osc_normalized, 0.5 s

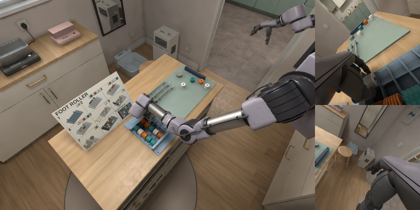R 487 -386 1201, 0 0 -100, 100 0 0, 96, tips 15 -12 123, 26 105 124, 5 106 125, -16 106 122, -40 102 103. L 510 421 887, 9 2 -100, -43 90 -2, 18, tips 15 -23 124, 22 -69 126, 5 -44 66, -12 -42 59, -28 -39 53. Base. Camera -32 679 1837, 50 -29 -81, -50 -86 0

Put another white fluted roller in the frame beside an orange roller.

[0.000, 0.000, 0.000, 0.000, 0.000, 0.000, -1.00, 0.000, 0.000, 0.000, 0.000, 0.000, 0.000, 0.000, 0.000, 0.000, 0.000, 0.000, 0.000, 0.000, 0.000, 0.000, 0.000, 0.000, 0.000, 0.000, 0.000, 0.000, 0.59, -0.005, 0.042, 0.007, 0.006, -0.039, 0.007, 0.000, 0.000, 0.000, 0.000, 0.000, 0.000, 0.000, 0.000, 0.000, 0.000, 0.000, 0.000]
